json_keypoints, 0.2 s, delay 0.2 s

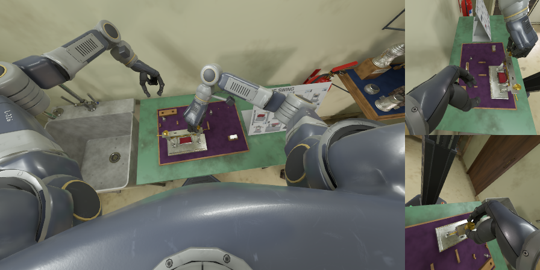R 362 -28 270, 1 -1 -100, -70 71 -1, 16, tips 15 30 124, 24 61 126, 6 61 125, -10 43 56, -22 42 50. L 530 146 332, -51 10 -86, -34 89 30, 32, tips 15 -23 124, 23 -70 126, 7 -70 125, -10 -40 66, -22 -39 60. Base. Head -9 67. Camera 92 -9 824, 38 -6 -92, -15 -99 0
{"right": {"points": [360.6, -27.4, 389.8, 374.4, -40.9, 270.1, 349.2, -15.5, 269.6], "thumb": [15.2, 30.1, 124.3], "index": [23.8, 61.1, 125.8], "middle": [6.1, 60.6, 124.9], "ring": [-10.0, 43.4, 55.6], "little": [-21.9, 41.9, 50.4]}, "left": {"points": [590.7, 133.9, 434.9, 520.9, 168.7, 340.2, 538.7, 122.4, 324.3], "thumb": [14.9, -23.0, 124.3], "index": [23.5, -70.1, 125.8], "middle": [6.6, -70.0, 125.4], "ring": [-9.8, -40.5, 65.7], "little": [-21.7, -39.0, 59.5]}, "base": [0.0, 0.0, 0.000], "head": [-0.154, 1.174]}

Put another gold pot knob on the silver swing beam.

{"right": {"points": [360.8, -27.6, 386.9, 369.4, -35.8, 267.0, 354.7, -20.9, 266.8], "thumb": [17.9, 51.8, 117.3], "index": [22.3, 49.2, 121.6], "middle": [5.8, 51.6, 120.9], "ring": [-10.2, 43.6, 55.4], "little": [-21.5, 41.9, 50.3]}, "left": {"points": [590.8, 134.0, 434.9, 520.9, 169.0, 340.1, 538.8, 122.6, 324.2], "thumb": [14.7, -22.4, 124.4], "index": [23.4, -69.9, 125.7], "middle": [6.6, -69.9, 125.4], "ring": [-9.8, -40.6, 65.5], "little": [-21.5, -39.0, 59.5]}, "base": [0.2, 0.0, 0.000], "head": [-0.154, 1.173]}
